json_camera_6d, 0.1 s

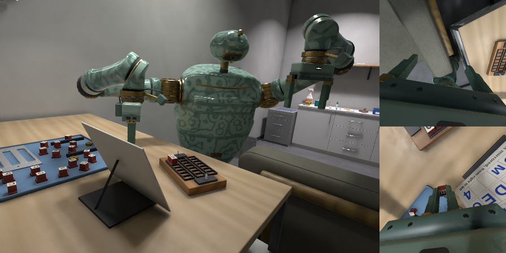R -174 45 630, -9 97 23, 21 24 -95, 17. L 353 -68 648, -6 97 25, -98 -1 -20, 110. Base. Camera 301, 6 -97 -24
{"right": {"position": [-0.174, 0.045, 0.630], "rotation": [0.974, 0.035, 0.223, 0.208, 0.239, -0.948], "gripper": 0.017}, "left": {"position": [0.353, -0.068, 0.648], "rotation": [0.188, 0.253, -0.949, -0.980, -0.014, -0.198], "gripper": 0.110}, "base": [0.000, 0.000, 0.000]}

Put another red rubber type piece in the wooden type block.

{"right": {"position": [-0.134, 0.048, 0.626], "rotation": [0.969, 0.170, -0.178, -0.209, 0.192, -0.959], "gripper": 0.013}, "left": {"position": [0.353, -0.068, 0.648], "rotation": [0.188, 0.252, -0.949, -0.980, -0.015, -0.198], "gripper": 0.110}, "base": [0.000, 0.000, 0.000]}
